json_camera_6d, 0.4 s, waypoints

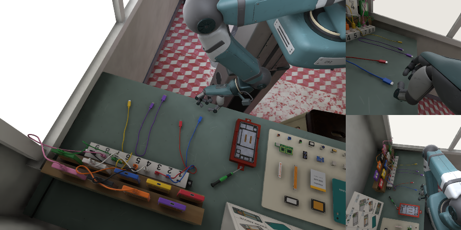R 128 -23 882, -32 72 62, -89 -45 5, 10, tips 18 29 107, 18 65 108, 6 44 74. Base. Camera 1599, 7 -45 -89
{"arm": {"position": [0.128, -0.023, 0.882], "rotation": [-0.314, 0.533, -0.785, -0.892, -0.448, 0.052], "gripper": 0.010, "thumb": [0.018, 0.029, 0.107], "index": [0.018, 0.065, 0.108], "middle": [0.006, 0.044, 0.074]}, "base": [0.000, 0.000, 0.000]}

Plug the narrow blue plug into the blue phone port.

{"arm": {"position": [0.131, -0.023, 0.893], "rotation": [-0.324, 0.531, -0.783, -0.888, -0.456, 0.058], "gripper": 0.010, "thumb": [0.018, 0.029, 0.107], "index": [0.018, 0.065, 0.108], "middle": [0.006, 0.043, 0.074]}, "base": [0.000, 0.000, 0.000]}
